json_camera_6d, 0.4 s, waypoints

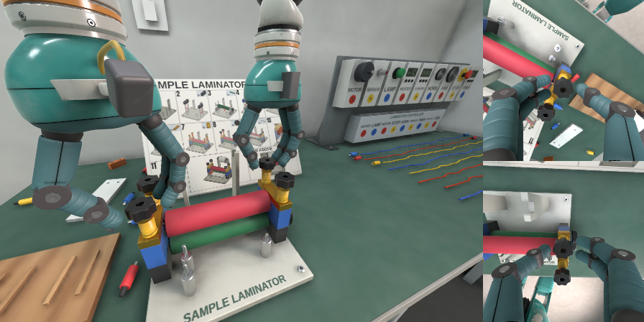R 46 -5 289, 0 90 43, 91 -17 37, 35, tips 0 -27 146, 12 26 147, -12 25 147. L -114 46 182, 1 90 43, -68 33 -66, 35, tips 0 26 146, 12 -26 147, -12 -26 147. Base. Head 0 26. Camera 266, 0 -90 -44
{"right": {"position": [0.046, -0.005, 0.289], "rotation": [-0.413, -0.395, 0.820, 0.911, -0.174, 0.374], "gripper": 0.035, "thumb": [0.000, -0.027, 0.146], "index": [0.012, 0.026, 0.147], "middle": [-0.012, 0.025, 0.147]}, "left": {"position": [-0.114, 0.046, 0.182], "rotation": [0.734, 0.287, -0.616, -0.679, 0.326, -0.657], "gripper": 0.035, "thumb": [0.000, 0.026, 0.146], "index": [0.012, -0.026, 0.147], "middle": [-0.012, -0.026, 0.147]}, "base": [0.000, 0.000, 0.000], "head": [-0.001, 0.451]}

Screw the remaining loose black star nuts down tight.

{"right": {"position": [0.046, -0.006, 0.289], "rotation": [-0.965, -0.116, 0.235, 0.262, -0.411, 0.873], "gripper": 0.035, "thumb": [0.000, -0.026, 0.146], "index": [0.012, 0.026, 0.146], "middle": [-0.012, 0.025, 0.147]}, "left": {"position": [-0.114, 0.046, 0.182], "rotation": [0.983, -0.088, 0.161, 0.183, 0.435, -0.881], "gripper": 0.035, "thumb": [0.000, 0.026, 0.146], "index": [0.012, -0.025, 0.147], "middle": [-0.012, -0.025, 0.147]}, "base": [0.000, 0.000, 0.000], "head": [-0.002, 0.451]}
